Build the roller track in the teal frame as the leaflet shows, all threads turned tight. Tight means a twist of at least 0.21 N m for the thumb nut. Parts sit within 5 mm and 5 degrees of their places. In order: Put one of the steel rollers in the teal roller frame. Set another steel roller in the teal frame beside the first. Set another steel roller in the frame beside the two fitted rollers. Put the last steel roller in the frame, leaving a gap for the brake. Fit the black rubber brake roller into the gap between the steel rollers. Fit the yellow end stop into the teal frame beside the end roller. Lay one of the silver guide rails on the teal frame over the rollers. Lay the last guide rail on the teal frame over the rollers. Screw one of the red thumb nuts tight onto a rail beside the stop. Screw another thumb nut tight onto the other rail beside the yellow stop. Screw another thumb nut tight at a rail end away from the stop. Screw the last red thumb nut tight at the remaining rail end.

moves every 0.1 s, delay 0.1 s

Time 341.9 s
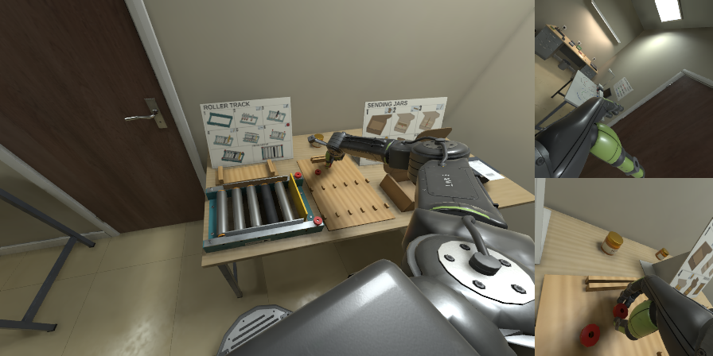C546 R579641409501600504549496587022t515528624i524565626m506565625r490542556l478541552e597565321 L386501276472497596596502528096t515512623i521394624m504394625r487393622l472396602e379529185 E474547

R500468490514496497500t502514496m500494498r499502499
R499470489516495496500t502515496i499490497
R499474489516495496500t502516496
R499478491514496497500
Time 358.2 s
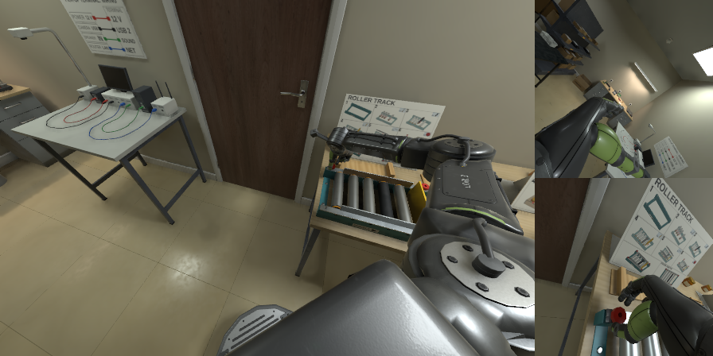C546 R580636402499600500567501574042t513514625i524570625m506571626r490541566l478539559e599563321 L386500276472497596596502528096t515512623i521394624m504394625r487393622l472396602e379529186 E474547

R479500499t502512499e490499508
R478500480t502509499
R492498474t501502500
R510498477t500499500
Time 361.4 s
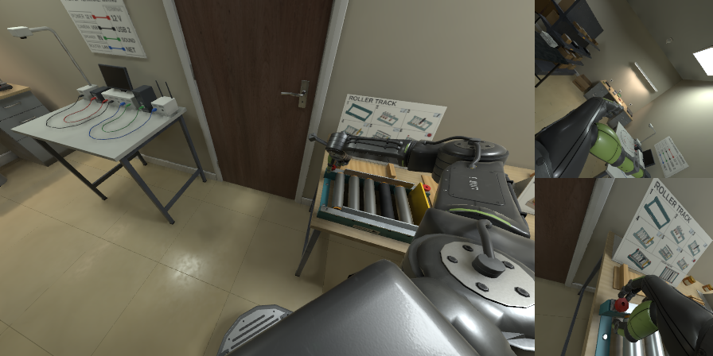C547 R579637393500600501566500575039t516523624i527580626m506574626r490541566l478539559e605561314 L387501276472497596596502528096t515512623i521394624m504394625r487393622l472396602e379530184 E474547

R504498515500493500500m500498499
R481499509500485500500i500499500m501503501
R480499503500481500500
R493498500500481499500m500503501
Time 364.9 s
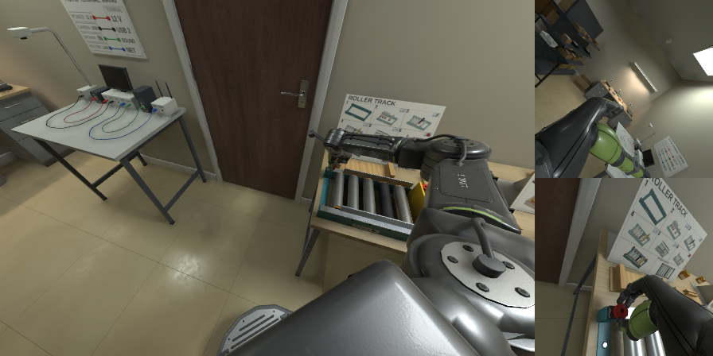C546 R578637398500600500575500566020t509530623i524563625m506566625r490543556l478541551e599563320 L386501276472497596596502528096t515512623i521394624m504394625r487393622l472396602e379529185 E474547

hold
Rt514526490i497487495
hold
hold
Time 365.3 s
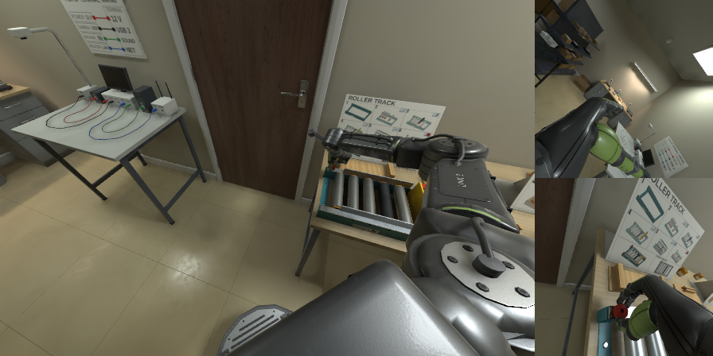C546 R578637398499600500576500566020t511530624i524563625m506566625r489543556l478541551e599563320 L386501276472497596596502528096t515512623i521394624m504394625r487393622l472396602e379529185 E474547

R501498498500508499500
R501498498500515499500
R502498498500518500500
R502498498500518500500t513526490
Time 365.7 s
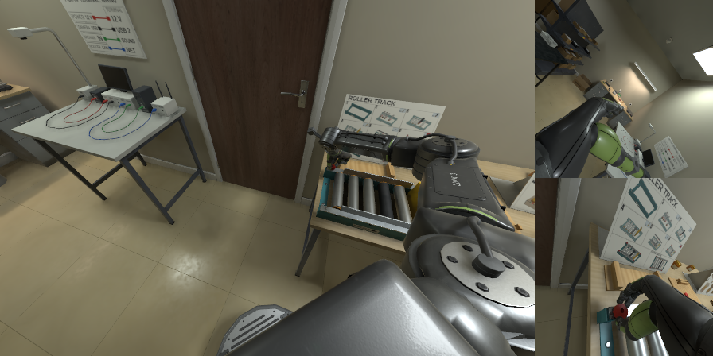C546 R578637398500600500585500552020t512530624i524563625m506566626r489543556l478541551e595564322 L386501276472497596596502528096t515512623i521394624m504394625r487393622l472396602e379529185 E474547

R502498498500518500500
R502498498500517499500
R502498497500511499500
R502498497499505500500t515526490m499484493
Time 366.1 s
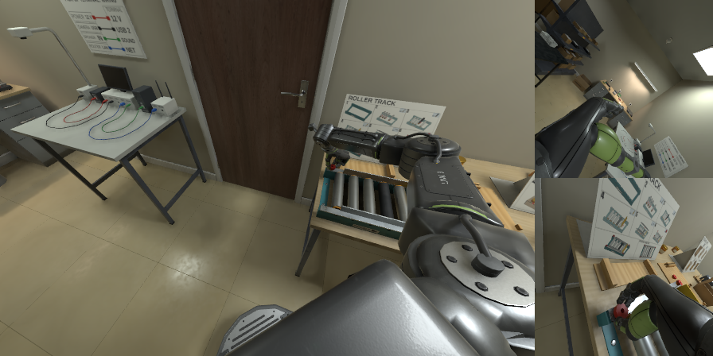C546 R578637398500600501594499534020t512530624i525563625m506566626r489543556l478541551e591566325 L386501276472497596596502528096t515512623i521394624m504394625r487393622l472396602e379529185 E474547

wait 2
Rt511520493i497490497m500488495
Rt504507498i499497499m500496498
Rt500499500i500501500m500501500
Rt500497500i500503500m500503500
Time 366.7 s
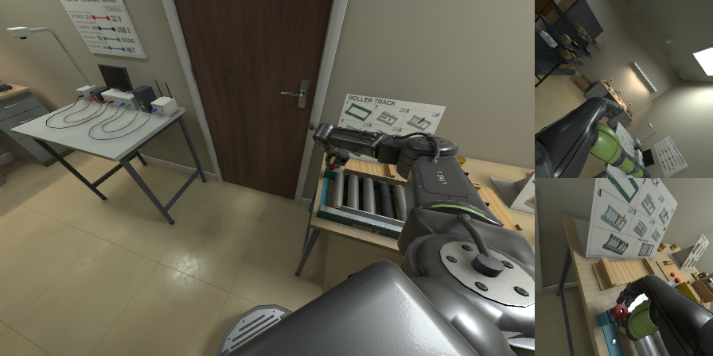C546 R578636398500600500594500533022t512528624i525564625m505567626r489543556l478541551e590566325 L386501276472497596596502528096t515512623i521394624m504394625r487393622l472396602e379529185 E474547

Rt500495500i500505500m500505500
Rt502492500i499508500m500507500r500498504l500499504
Rt502493500i499507500m501504500r500499504l500499503
Rt502496501i499504500r500498507l501498506
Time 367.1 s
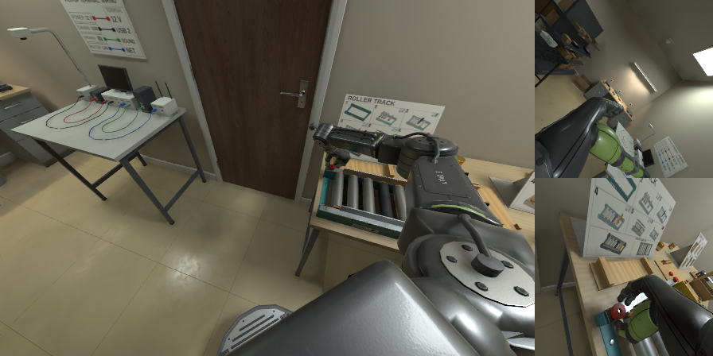C546 R578636398500600500595500532037t513521624i524572625m506573626r490541559l478541553e590566326 L386501276472497596596502528096t515512623i521394624m504394625r487393622l472396602e379529185 E474547

R499498500t502499501l501500503
R500493499r500500503l500500503e500494502
R500485499t501501500r500500502l500500502
R501477499501500500500r500500502
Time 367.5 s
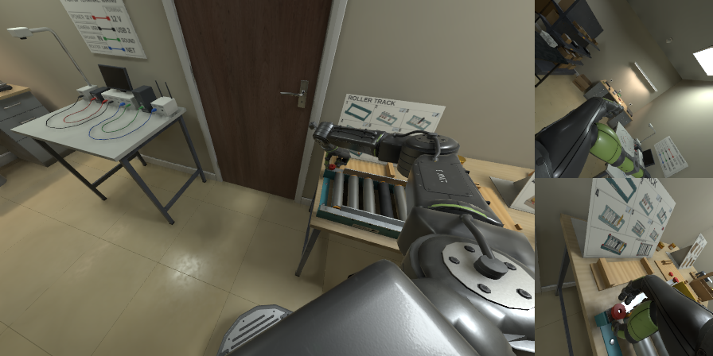C546 R578633398500600500595500532039t515520625i524573625m506573626r490541564l478540557e591563326 L386500276472497596596502528096t515512623i521394624m504394625r487393622l472396602e379529185 E474547

R502471499502500499500
R510469498505499498500r500500502l501500501
R518470497510497496500
R525475495513496495500
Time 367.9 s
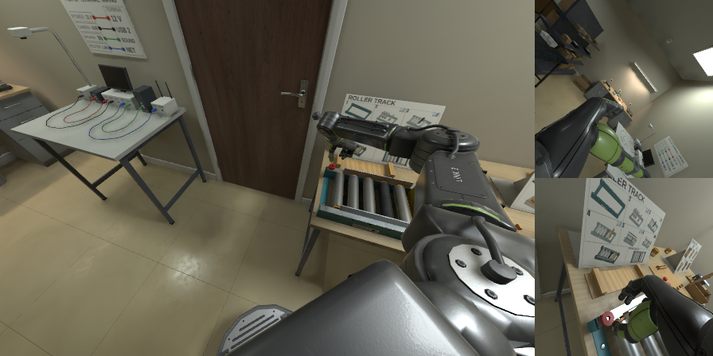C546 R583621398503600508594494534038t515520624i524573625m506573626r490540566l479540559e597559322 L386500276472497596596502528096t515512623i521394624m504394625r487393622l472396602e379529185 E474547

R527479495515496495500
R526483496514496495500
R523486496512496495500
R518488497510497496500
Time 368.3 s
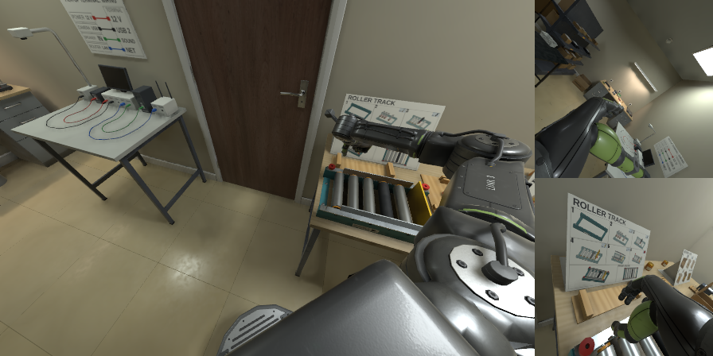C546 R594614397510595528591479537038t515520624i524573625m506573626r490541566l479540559e607557313 L386500276472497596596502528096t515512623i521394624m504394625r487393622l472396602e379529186 E474547

R514490497508498497500
R508494498505499498500
hold
hold
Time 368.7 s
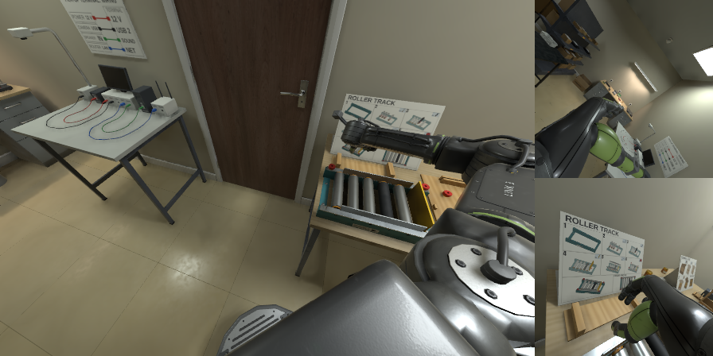C546 R598611397513593536589473536038t515520624i524573625m506573626r490541566l479540559e611557309 L386500276472497596596502528096t515512623i521394624m504394625r487393622l472396602e379529186 E474547

hold
hold
hold
R499499500
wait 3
B498498500
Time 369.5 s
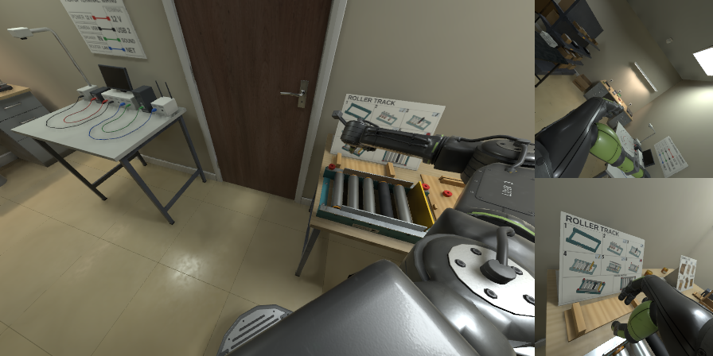C546 R598611397513593535589473536038t515520624i524573625m506573626r490541566l479540559e610557309 L386500276472497596596502528096t515512623i521394624m504394625r487393622l472396602e379529186 E474547

B493493500
B485485499
B476477499
B468470499
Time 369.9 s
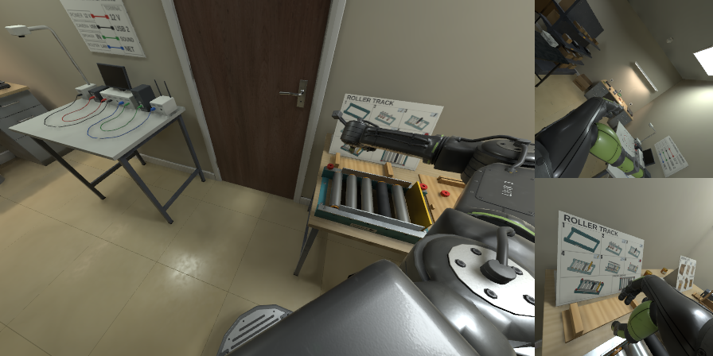C546 R598611396514593535589473536038t515520624i524573625m506573626r490541566l479540559e615556307 L386501276472497596596502528096t515512623i521394624m504394625r487393622l472396602e383529184 E474547

B462464498
B458459498
B455456498
B453454498
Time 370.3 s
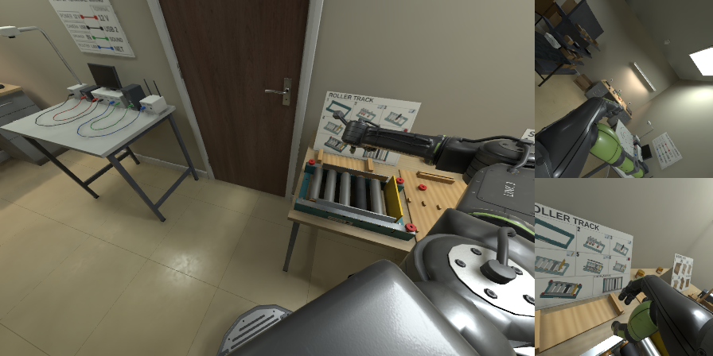C546 R598611397513593536589473536038t515520624i524573625m506573626r490541566l479540559e614557308 L387500276472496596596502528096t515512623i521394624m504394625r487393622l472396602e382529184 E474547

B453454498
R500499499 B454455498
B456457498
B459461498
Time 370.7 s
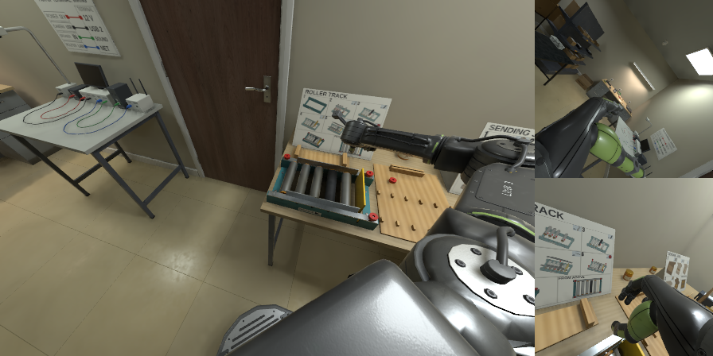C546 R597611397513593535589474536038t515520624i524573625m506573626r490541566l479540559e613557308 L386500276472497596596502528096t515512623i521394624m504394625r487393622l472396602e381529185 E474547

B465466498
B471472498
B479479499
B487487500
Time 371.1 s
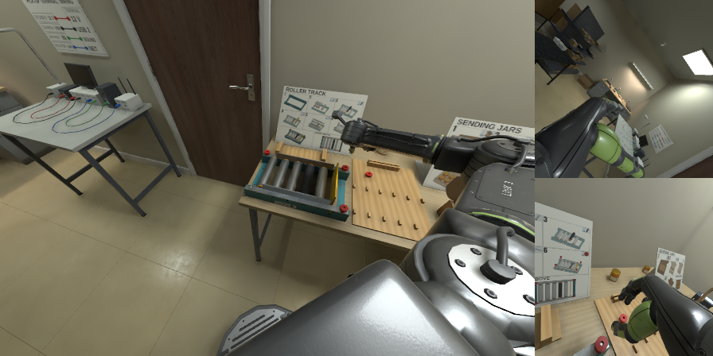C546 R597611397513593536589474536038t515520624i524573625m506573626r490541566l479540559e610557309 L386500276472496596596502528096t515512623i521394624m504394625r487393622l472396602e378530185 E474547

hold
hold
hold
hold
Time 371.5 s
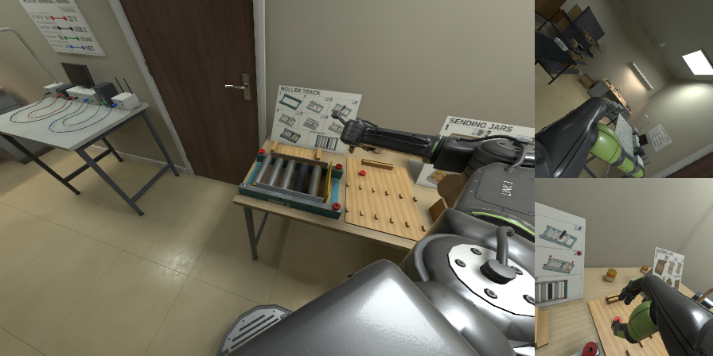C546 R597611397513593535589473536038t515520624i524573625m506573626r490541566l479540559e610557309 L385501276472497596596502528096t515512623i521394624m504394625r487393622l472396602e378530185 E474547

hold
hold
hold
hold
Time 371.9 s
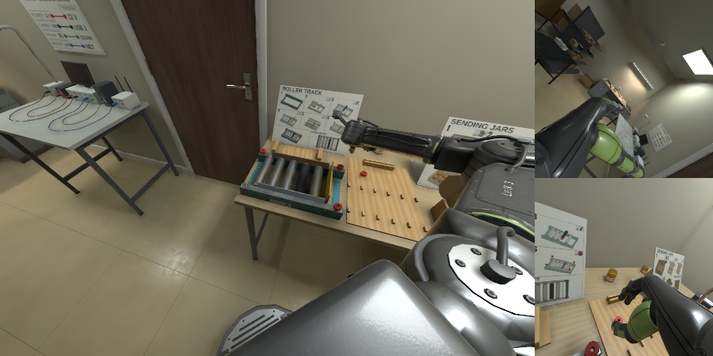C546 R598611397513593535589474536038t515520624i524573625m506573626r490541566l479540559e610557309 L386500276472497596596502528096t515512623i521394624m504394625r487393622l472396602e379529186 E474547

hold
R505506500497499501500t500498500i500502500m500502500
R514515502493498502500
R522523503489497503500
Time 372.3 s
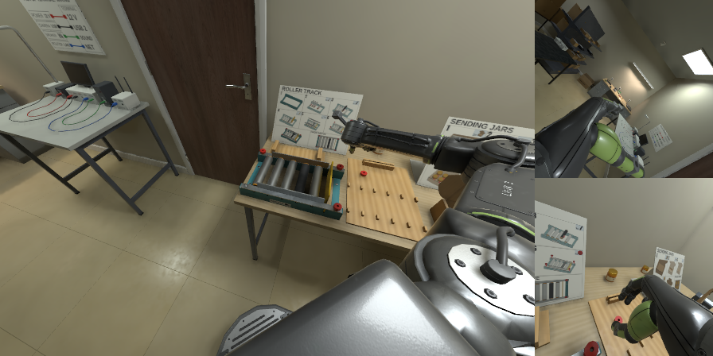C546 R600614397512594533589476538040t515520624i524574625m506574626r490541566l479540559e611557309 L386500276472497596596502528096t515512623i521394624m504394625r487393622l472396602e379529186 E474547

R526528504487496503500
R527531505487496503500
R526530505487496504500
R523526504488497503500
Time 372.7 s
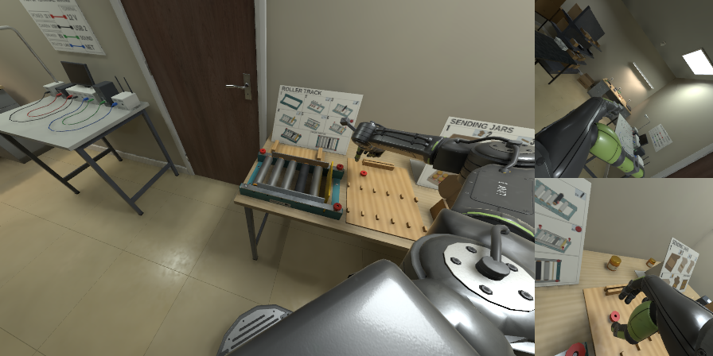C546 R610627399505599515588489547042t515519624i524575625m506575626r490541566l479540559e609559311 L386500276472497596596502528096t515512623i521394624m504394625r487393622l472396602e379529186 E474547

R519521503491498502500
R513515501493498502500
R509509500496498501500
R505504500498499500500
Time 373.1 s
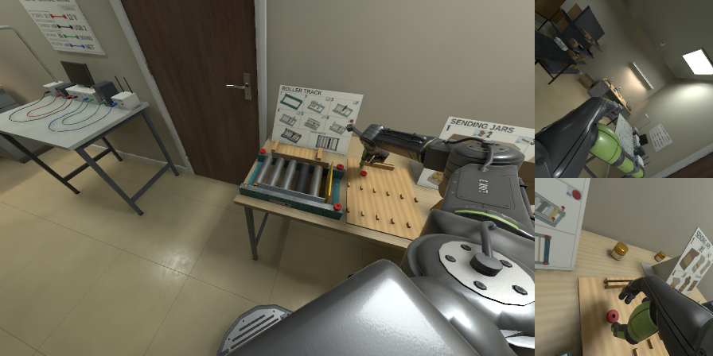C546 R617635399500600502586499551042t515519624i524575625m506575626r490541566l479540559e605562314 L386500276472497596596502528096t515512623i521394624m504394625r487393622l472396602e379529185 E474547

R502501500499500500500
hold
hold
hold
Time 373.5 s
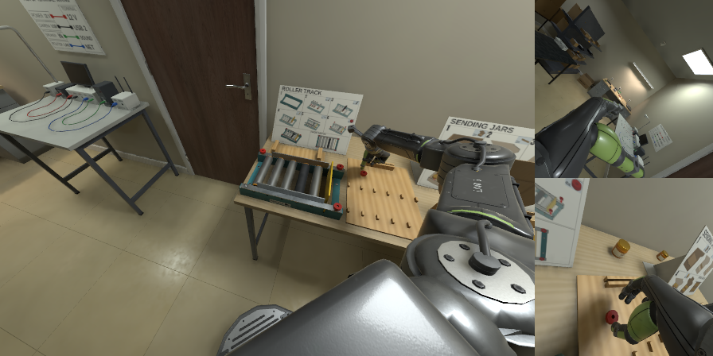C546 R618637399500600500586500551042t515519624i524575625m506575626r490541566l479540559e605562315 L386500276472497596596502528096t515512623i521394624m504394625r487393622l472396602e379529185 E474547

hold
hold
R500498498
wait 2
R500498499
hold
R500500499
R500507497
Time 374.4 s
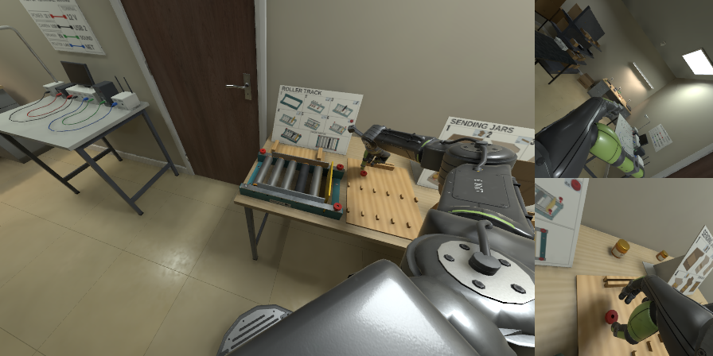C546 R618637399500600500586500551042t515519624i524575625m506575626r490541566l479540559e605562315 L386500276472497596596502528096t515512623i521394624m504394625r487393622l472396602e379529185 E474547

R500515496
R501519496
R500519497
R499515498
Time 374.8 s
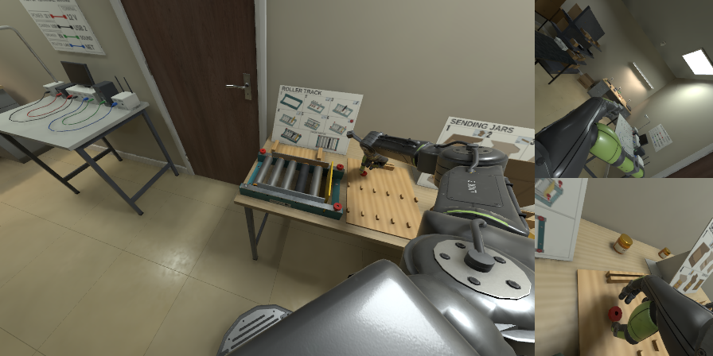C546 R619644398500600500586500551042t515519624i524575625m506575626r490541566l479540559e603565315 L386500276472497596596502528096t515512623i521394624m504394625r487393622l472396602e379529185 E474547

R500511498
R500505498
hold
hold
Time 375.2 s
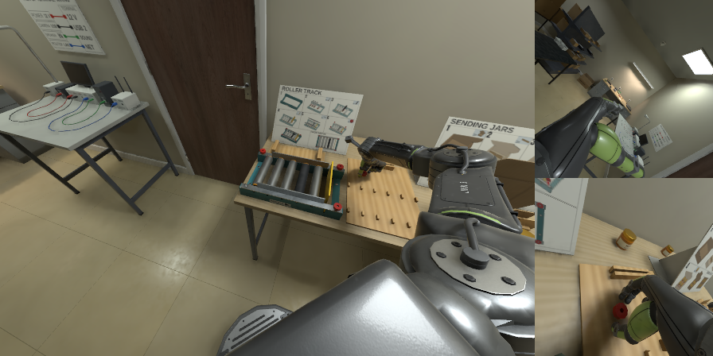C546 R619648398500600500586500551042t515519624i524575625m506575626r490541566l479540559e603566316 L386500276472497596596502528096t515512623i521394624m504394625r487393622l472396602e379529185 E474547

R499499500t500506500i500495500m500494500
R498500500
Ri500495500m500494500
Rt500505500i500495500m500494500
Rt500504500i500495500m500494500
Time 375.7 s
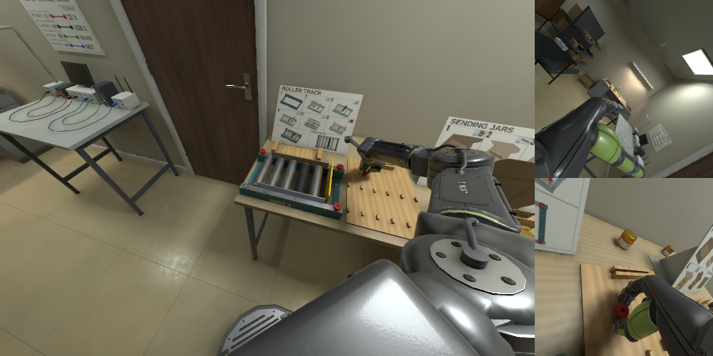C546 R618648398500600500586500551030t515524624i524570625m506569626r490541566l479540559e602567316 L386500276472497596596502528096t515512623i521394624m504394625r487393622l472396602e379529185 E474547

Rt500504500i500495500m500494500
Rt500499500i500495500m500499499
Ri500495500
Rt500503499i499500500m500497499
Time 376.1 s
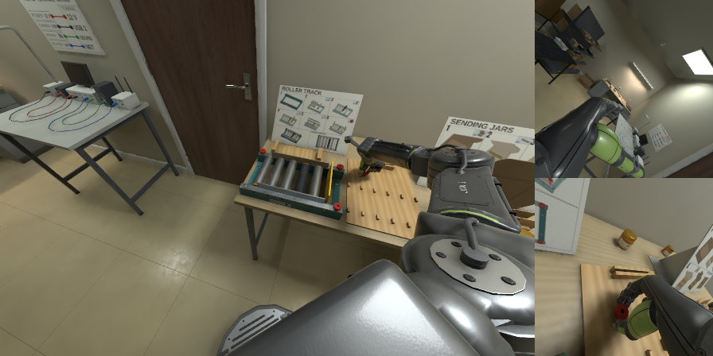C546 R618648398500600500586500551026t515525625i524564626m506566626r490541566l479540559e602567316 L386500276472497596596502528096t515512623i521394624m504394625r487393622l472396602e379529185 E474547

Rt501511498i499498499m500494499r500500499
Rt501515496i499497498m500493498r500500497l500500497
Rt501514497i499495499
R500497499i499495499m499493497r500500497l501500497
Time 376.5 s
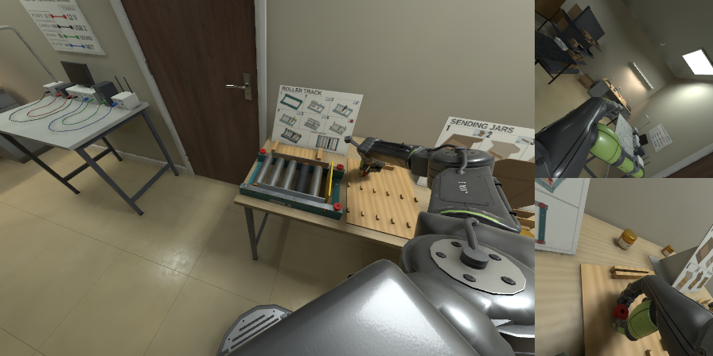C546 R618648398500600500586500551023t515527624i524565625m507565626r490541564l479540558e602567316 L386500276472497596596502528096t515512623i521394624m504394625r487393622l472396602e379529185 E474547

R500492499t500512497r500500497l501501498
R498484499l501501498e504491499
R491476496501497500500r500500497l500500498
R483472493502493499500l500500498
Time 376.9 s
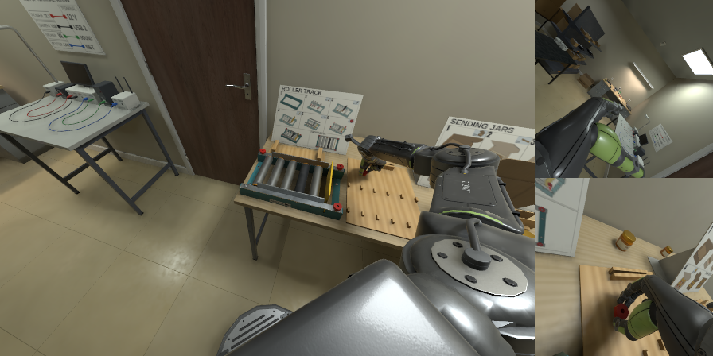C546 R617644398500600500586500551023t515527624i523565626m506565625r490540561l479541555e605563315 L386500276472497596596502528096t515512623i521394624m504394625r487393622l472396602e379529185 E474547

R472472488504488498500r500501497l500500498
R461473484506484497500t500513497i499494498m500492497r500501497l500501498
R456474482507483497500t500515496i499493498m500491497l500501498
R456475482506483498500t500516496r500501498
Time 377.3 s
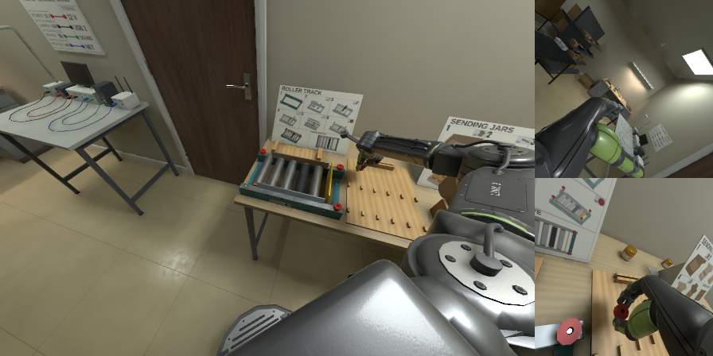C546 R605633394504600508574492566022t515527624i523564625m506565625r490541558l478541552e612558306 L386500276472497596596502528096t515512623i521394624m504394625r487393622l472396602e379529186 E474547

R456475482506482498500l500501499
R456475483506482498500r500501499
R457475483506483497500m500491496r500501499
R457475482506483497500
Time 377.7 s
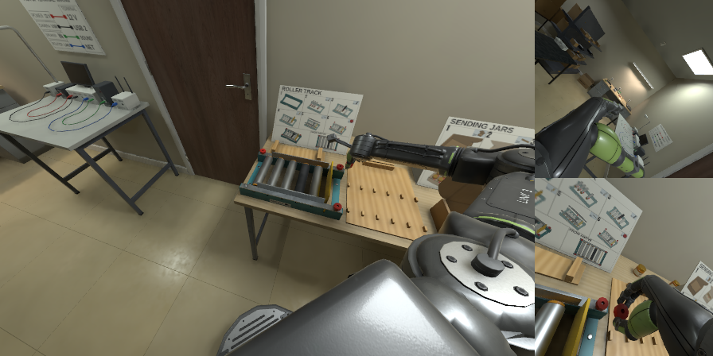C546 R586622387505598518554482582022t515527624i523564625m506564626r490542556l478542551e616556301 L386500276472497596596502528096t515512623i521394624m504394625r487393622l472396602e379529186 E474547

R456476482506482498500
R457477483505482498500
R457480485504482497500
R456484486504482497500
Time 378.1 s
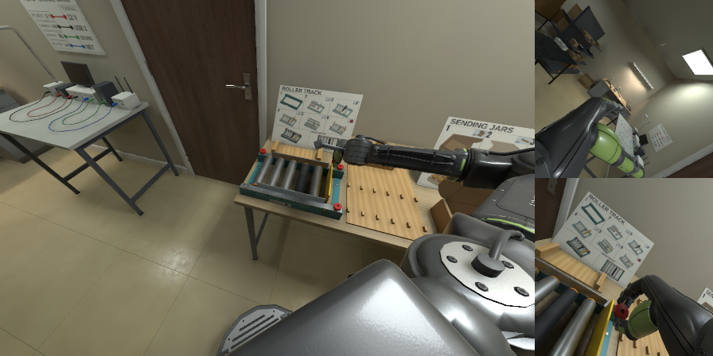C546 R567612381503596527530473591022t515527624i523564625m506564625r490543556l478542551e617555300 L386500276472497596596502528096t515512623i521394624m504394625r487393622l472396602e379529186 E474547

R455488488503481498500
R454492490501481498500
R454498492499482497500e488502519
R454503494498482497500e484501522
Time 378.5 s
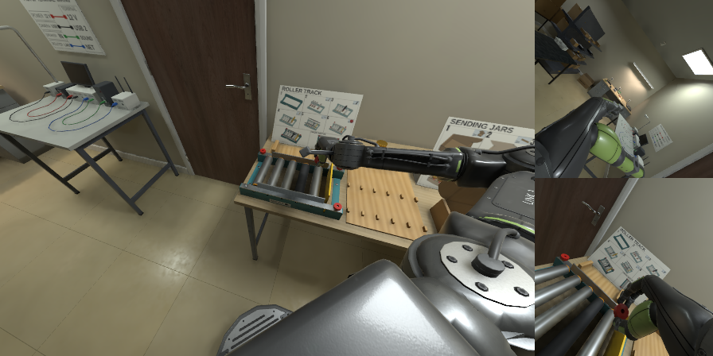C546 R547608377500595531503469595022t515527624i523564625m506564625r490543556l478542551e613556306 L386500276472497596596502528096t515512623i521394624m504394625r487393622l472396602e379529186 E474547

R454506497497482498500t499516496
R455511498495482497500
R456514499494482497500
R456516500494483497500t499511497i500496498m500493497
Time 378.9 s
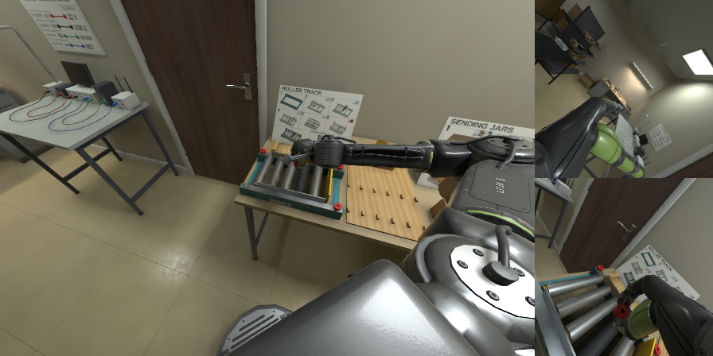C546 R528612376497597524476476594022t514527624i523564625m506564625r490543556l478542551e605558316 L386500276472497596596502528096t515512623i521394624m504394625r487393622l472396602e379529186 E474547

R455516500494483497500t500513496i500495498m500492497
R455516500494482497500t500515496m500491497
R456516500495482497500t500517496i499494499
R456516500495483497500m500490496
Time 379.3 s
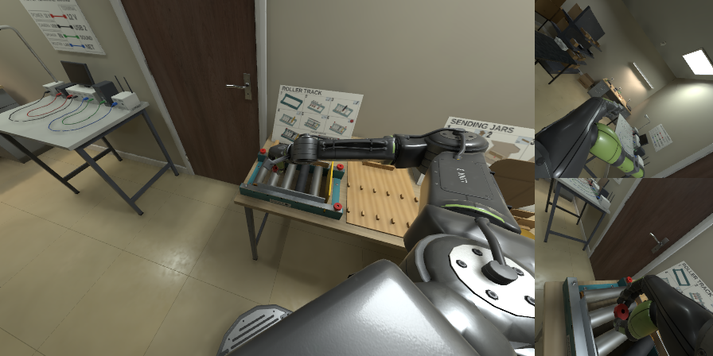C546 R508620376496599514451486586022t514527624i524564625m506565625r490543556l478542551e591560326 L386500276472497596596502528096t515512623i521394624m504394625r487393622l472396602e379529186 E474547

R457515500494484497500t501516496e462499520
R459514501495484498500
R465512501496486498500
R471511500496489498500
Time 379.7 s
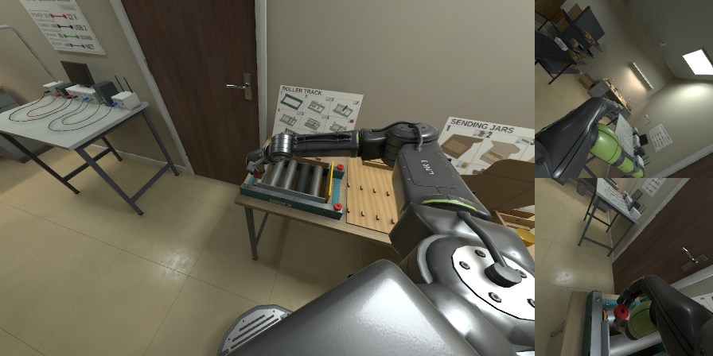C546 R490627377498600505431495572022t514527625i524564625m506565626r490543556l478542551e576561334 L386500276472497596596502528096t515512623i521394624m504394625r487393622l472396602e379529185 E474547

R479507500497492499500
R486504500498494499500t500511497i499496499m500492497
R493502499
R497500499500499500500
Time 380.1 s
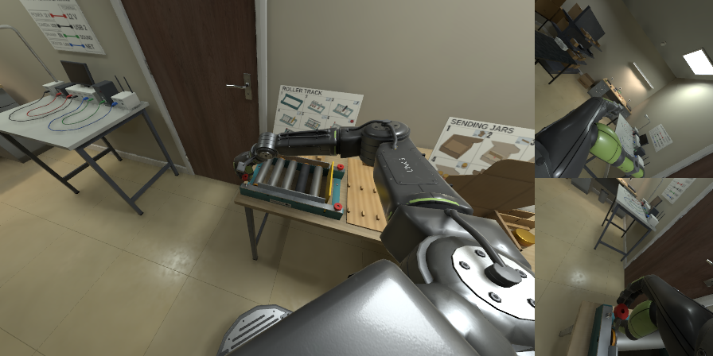C546 R481630377500600500423500564023t514527625i524564625m506565626r490543556l478542551e568562336 L386500276472497596596502528096t515512623i521394624m504394625r487393622l472396602e379529185 E474547

Rt501512497
hold
hold
hold
